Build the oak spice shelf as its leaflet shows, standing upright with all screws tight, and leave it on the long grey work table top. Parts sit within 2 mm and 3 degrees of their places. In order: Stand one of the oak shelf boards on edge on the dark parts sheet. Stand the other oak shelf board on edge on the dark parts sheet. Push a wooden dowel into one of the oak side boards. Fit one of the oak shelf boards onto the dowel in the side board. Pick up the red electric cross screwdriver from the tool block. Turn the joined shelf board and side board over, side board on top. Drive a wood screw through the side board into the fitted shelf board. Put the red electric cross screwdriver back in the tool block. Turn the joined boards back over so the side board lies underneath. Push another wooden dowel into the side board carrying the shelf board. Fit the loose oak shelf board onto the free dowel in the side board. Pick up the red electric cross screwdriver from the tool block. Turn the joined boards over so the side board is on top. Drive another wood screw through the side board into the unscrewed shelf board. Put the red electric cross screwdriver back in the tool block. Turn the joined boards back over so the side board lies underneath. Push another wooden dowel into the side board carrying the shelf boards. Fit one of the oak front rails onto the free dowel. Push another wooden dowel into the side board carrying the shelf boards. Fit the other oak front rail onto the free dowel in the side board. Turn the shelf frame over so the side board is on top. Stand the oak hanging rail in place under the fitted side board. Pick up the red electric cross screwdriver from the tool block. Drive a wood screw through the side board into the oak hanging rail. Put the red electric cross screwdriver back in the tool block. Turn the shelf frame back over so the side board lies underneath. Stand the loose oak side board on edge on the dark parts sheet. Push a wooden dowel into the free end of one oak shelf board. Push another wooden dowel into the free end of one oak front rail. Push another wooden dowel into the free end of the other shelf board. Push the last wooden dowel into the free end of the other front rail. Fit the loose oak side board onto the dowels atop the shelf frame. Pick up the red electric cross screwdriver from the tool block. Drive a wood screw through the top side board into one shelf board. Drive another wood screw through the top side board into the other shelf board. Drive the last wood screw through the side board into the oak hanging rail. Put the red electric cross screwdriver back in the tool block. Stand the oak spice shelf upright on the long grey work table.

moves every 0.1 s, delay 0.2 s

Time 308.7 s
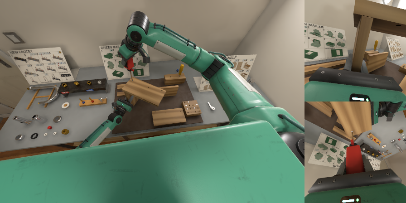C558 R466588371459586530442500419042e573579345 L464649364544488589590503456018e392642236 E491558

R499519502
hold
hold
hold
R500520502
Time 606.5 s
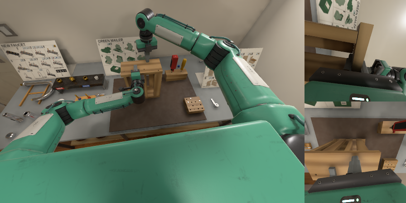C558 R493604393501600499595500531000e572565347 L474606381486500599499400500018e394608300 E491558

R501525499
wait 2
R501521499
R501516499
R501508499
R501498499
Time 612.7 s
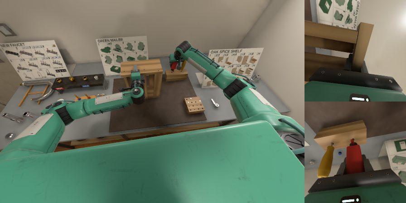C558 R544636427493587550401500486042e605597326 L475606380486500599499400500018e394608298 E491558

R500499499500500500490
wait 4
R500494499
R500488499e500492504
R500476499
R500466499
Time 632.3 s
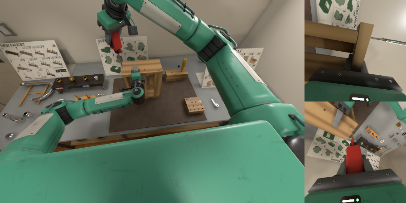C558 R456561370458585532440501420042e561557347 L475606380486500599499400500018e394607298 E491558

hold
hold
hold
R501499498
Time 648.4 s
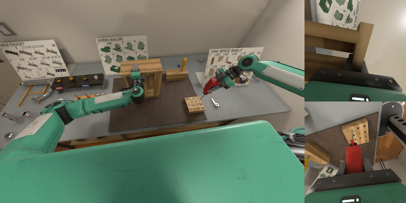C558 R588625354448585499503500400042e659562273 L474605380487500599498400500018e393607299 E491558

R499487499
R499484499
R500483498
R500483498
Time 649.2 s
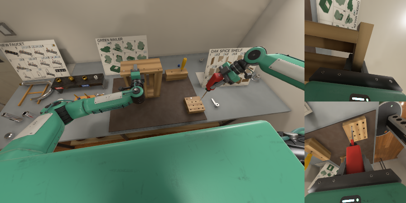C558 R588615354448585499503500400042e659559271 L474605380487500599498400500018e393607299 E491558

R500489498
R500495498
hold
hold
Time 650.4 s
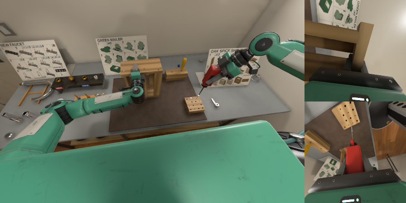C558 R568594345450586507486500401042e659557272 L474605380487500599498400499018e393607299 E491558

R447464510500511500500e463528569
R447463510500511500500
R447463510500511500500
R448463510501511501500
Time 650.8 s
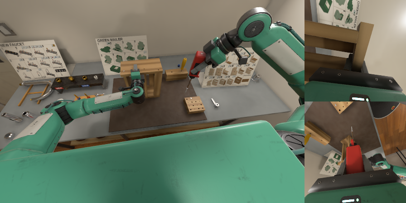C558 R546579348452586515470500405042e648570295 L474605380487500599498400500018e393607299 E491558

R448464511501511501500
R449464514500511500500
R451466521500511501500
R454469529501511501500
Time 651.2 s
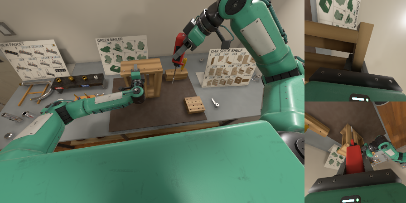C558 R524564354455586523455500411042e627570322 L475605380486500599498400500018e393607299 E491558

R457472535501509501500
R460475535501507501500
R472488525501504501500
R486501513501502501500
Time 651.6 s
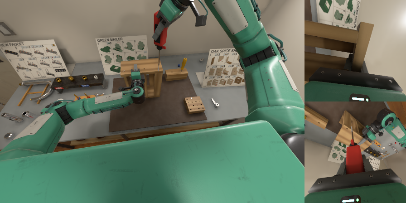C558 R504552367458586529443500418042e604560338 L475605380486500599498400499018e394607299 E491558

R497507504
R501507500
hold
hold
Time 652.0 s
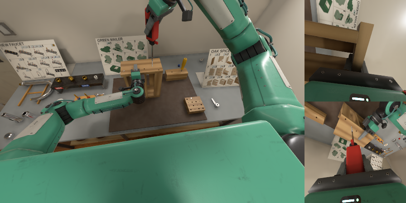C558 R498552373458585531440500420042e595558341 L475605380486500599498400499018e393607299 E491558

hold
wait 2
R501498497
hold
hold
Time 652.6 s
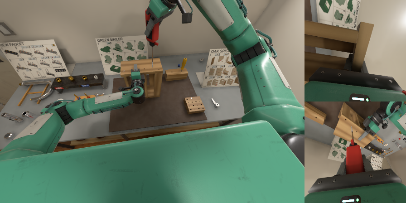C558 R499553373458585531440500420042e596559341 L475605380487500599498400500018e393607299 E491558

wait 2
R494500499
R487501500
R480502501501500500500
R476503502
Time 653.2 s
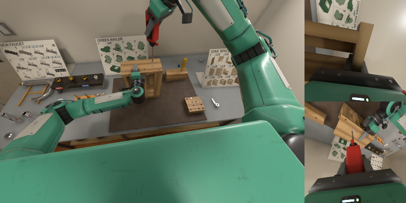C558 R498553373458585531440500420042e595560341 L475605380487500599498400500018e393607299 E491558

R477503502
R482503501
R490504499
R496505498
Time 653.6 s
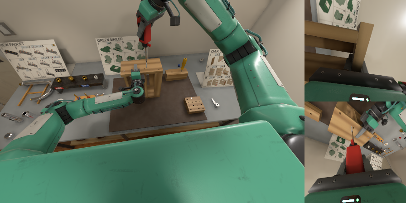C558 R489556374458585531440500420042e588560343 L475605380487500599498400500018e394607299 E491558

R499504497
R500503497
R500502497
R500501498
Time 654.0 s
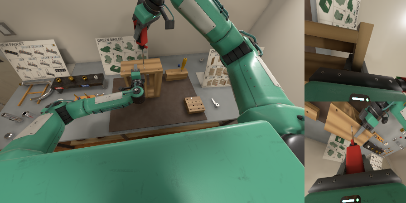C558 R486558375458585532440500420042e586561344 L475605380487500599498400500018e393607299 E491558

R500500498
hold
hold
hold
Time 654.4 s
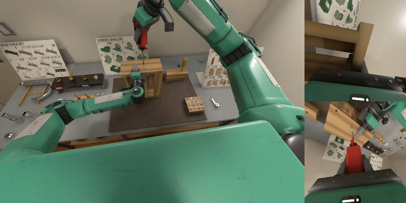C558 R486560375458585532440500420042e587562344 L475605380487500599498400500018e394607299 E491558

hold
R500499498
R500500498
R500501498
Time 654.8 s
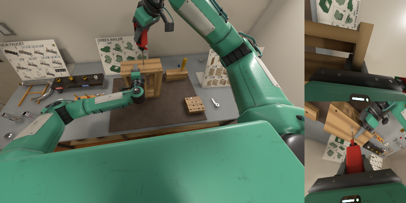C558 R486560374458585532440500420042e587562344 L475605380487500599498400500018e393607299 E491558

R500501498
hold
hold
R500498497
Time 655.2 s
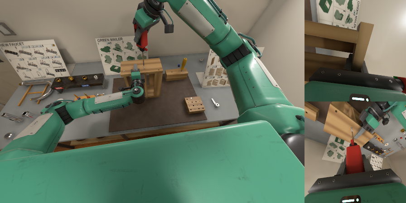C558 R486561375458585532440500420042e587563343 L475605380487500599498400500018e393607299 E491558

hold
hold
R500499498
hold
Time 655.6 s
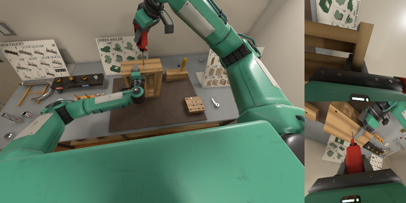C558 R486561374458585532440500420042e587563343 L475605380487500599498400500018e393607299 E491558

R500500498
R500501498
R500503498
R500504498
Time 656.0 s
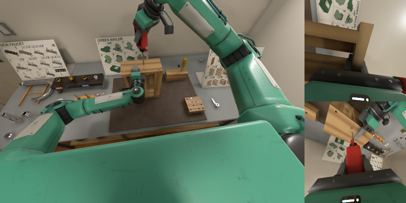C558 R486562374458585532440500420042e587563343 L475605380487500599498400500018e393607299 E491558

R500504498
R500505498
R500506499
R499508499
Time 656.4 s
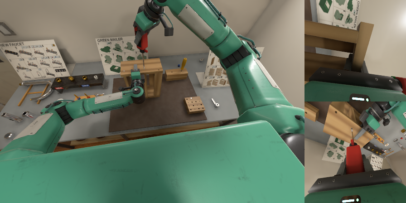C558 R486563374458585532440501420042e587564343 L475605380487500599498400500018e393607299 E491558

R499510499
R499511500
hold
R499512500
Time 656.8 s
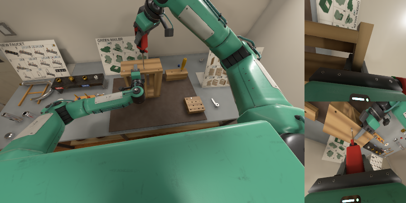C558 R486563375457584532441501419042e588564344 L475605380487500599498400500018e393607299 E491558

hold
hold
hold
hold
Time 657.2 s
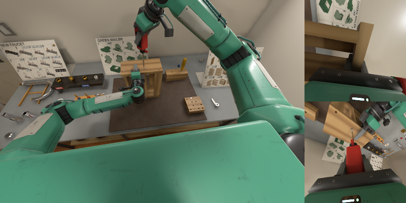C558 R486563375457584532441501419042e588565344 L475605380487500599498400500018e393607299 E491558

hold
hold
hold
hold
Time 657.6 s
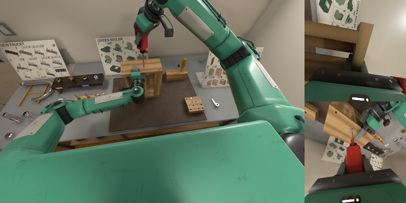C558 R486564375458585532441501419042e588565344 L475605380487500599498400500018e393607299 E491558

hold
R499509499
hold
hold
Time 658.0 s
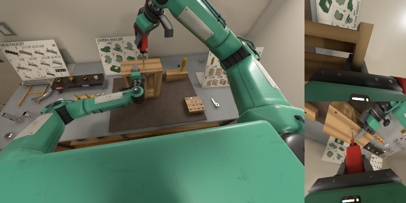C558 R486564375458585532441501419042e588565343 L475605380487500599498400500018e393607299 E491558

hold
R499508500
hold
hold
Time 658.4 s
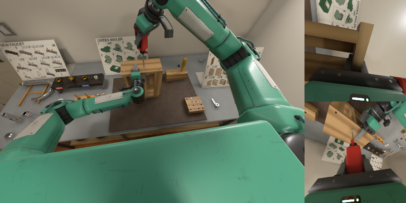C558 R486564375458585532441501419042e588565343 L475605380487500599498400500018e393607299 E491558

hold
R499508499
R499509499
R499511500e502505499
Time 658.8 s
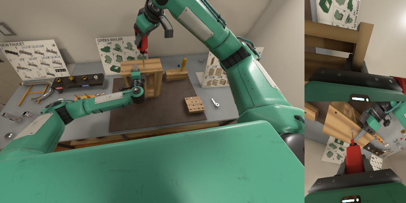C558 R486564375458585532441501419042e588565343 L475605380487500599498400500018e393607299 E491558

R499513500e504507498
R499514500e503509498
R498515500e500507499
R498516501
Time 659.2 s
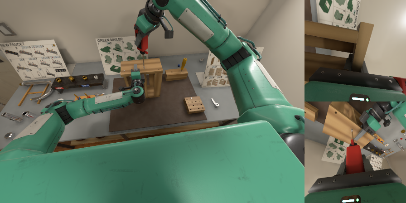C558 R486565375457584532441501419042e588565343 L475605380487500599498400499018e393607299 E491558

hold
hold
hold
R498516500
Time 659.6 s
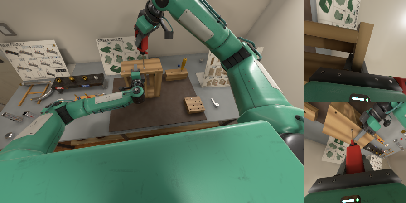C558 R486565375457584532441501419042e589565344 L475605381487500599498400499018e393607299 E491558

hold
hold
R498516501
hold
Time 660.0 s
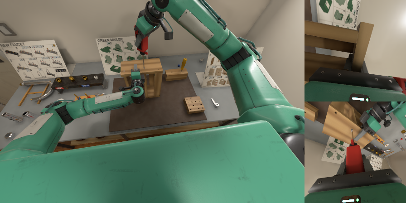C558 R486566375457584532441501419042e589565343 L475605381487500599498400499018e393607299 E491558

hold
hold
R498516501
hold
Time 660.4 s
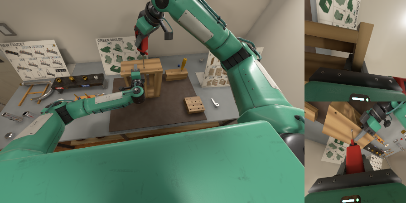C558 R486566375457585532441501419042e589566343 L475605381487500599498400499018e393607299 E491558

hold
hold
R499516500
hold
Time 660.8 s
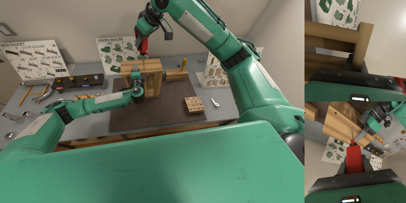C558 R486566375457585532441501419042e589566343 L475605381487500599498400499018e393607299 E491558

hold
R498516501
hold
hold
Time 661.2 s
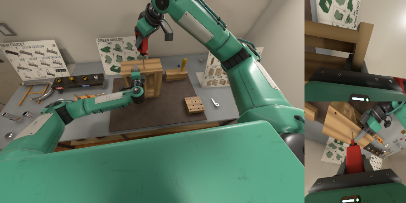C558 R486567375457584532442501419042e589566343 L475605381487500599498400499018e393607299 E491558

R498516501
hold
hold
R498516501
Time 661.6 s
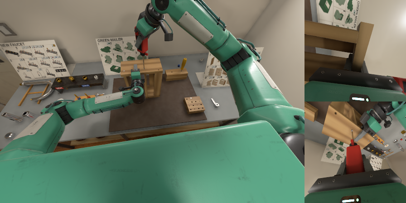C558 R486567375457585532442501419042e589566343 L475605381487500599498400499018e393607299 E491558

hold
hold
R499516500
hold
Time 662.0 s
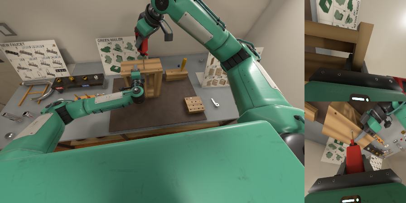C558 R486567375457585532442501419042e589566343 L475605381487500599498400499018e393607299 E491558

R498516501
R498516501
R498516501
hold
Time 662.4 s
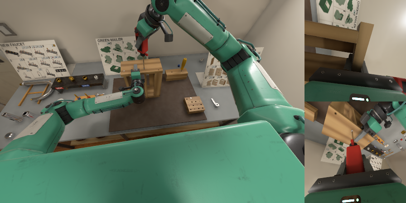C558 R486568375457584532442501419042e589567343 L475605381487500599498400499018e393607299 E491558

R498516501
hold
R499516501
R499516501
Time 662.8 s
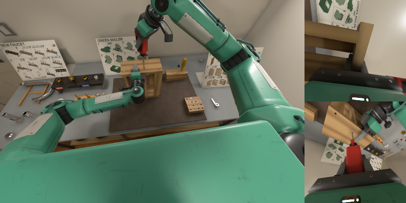C558 R486568375457585532442501419042e589567343 L475605381487500599498400499018e393607299 E491558

hold
R498517501
hold
hold
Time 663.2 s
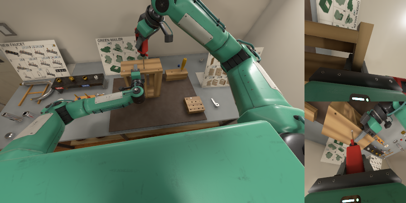C558 R486568375457584532442501419042e589567343 L475605381487500599498400499018e393607299 E491558

R498517501
hold
hold
R498517501
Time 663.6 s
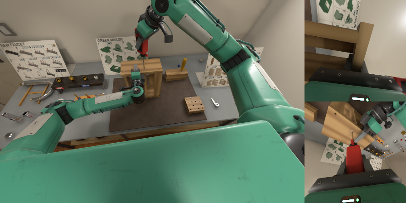C558 R486568375457585532442501418042e589567343 L475605381487500599499400499018e393607300 E491558

hold
R498518501499503500500
hold
hold
hold
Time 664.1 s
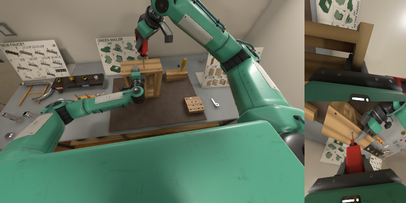C558 R486569375457584532442501418042e589567343 L475605381487500599499400499018e393607300 E491558

R498519501
hold
hold
R498520502
hold
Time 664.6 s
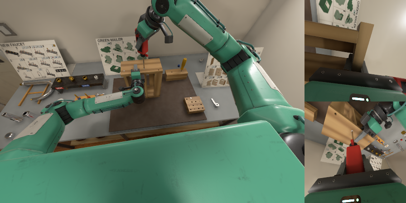C558 R486569375456584532442501418042e590568343 L475605381487500599499400500018e393607300 E491558

hold
hold
hold
hold
R497521501
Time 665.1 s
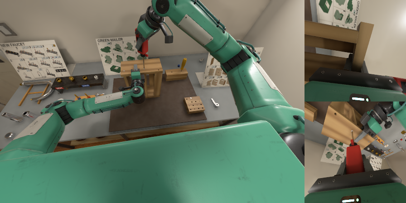C558 R486569375456584532442501419042e590568343 L475605381487500599499400500018e393607300 E491558

hold
hold
hold
hold
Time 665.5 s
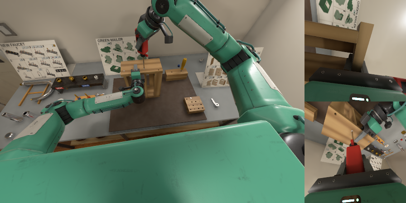C558 R486569375456584532442501419042e590568343 L475605381487500599499400500018e393607300 E491558

R498522502
hold
hold
hold
hold
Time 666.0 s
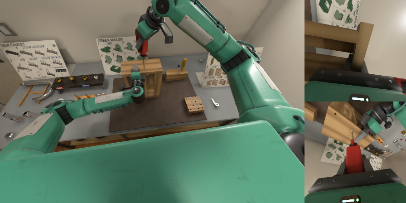C558 R486569375456584532442501419042e590568343 L475605381487500599499400500018e393607300 E491558

R497519501
R497514501
R498506501
R499497500
R500485498
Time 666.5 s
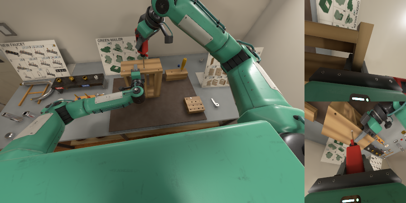C558 R486569375457584532442501419042e590567343 L475605381487500599499400500018e393607300 E491558

R504475495501500500500
R518476488501496500500
R534486481500492499500
R546496478499490499500
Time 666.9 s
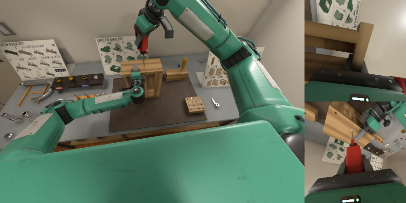C558 R487563374458585532441500419042e589564342 L475605379487500599499400500018e394607298 E491558

R550505476499489499500
R550517479499488499500
R547527483500487499500
R545535486500487500500
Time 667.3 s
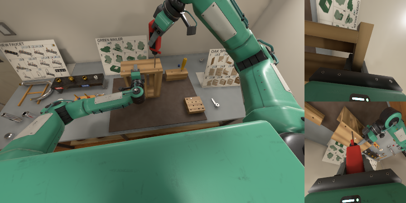C558 R504561366455585525452501412042e604566337 L475605380487500599499400500018e393607298 E491558

R544539487499488500500
R543540488499488500500e544514458
R542540488500488500500
R542540488500488500500
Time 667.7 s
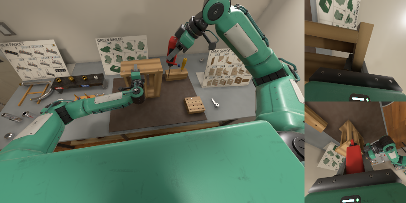C558 R523576361451586516469500405042e625575322 L475605380487500599499400500018e393607298 E491558

R542540489500488500500
R542540489500488500500
R542541489500488500500
R540542490500490500500
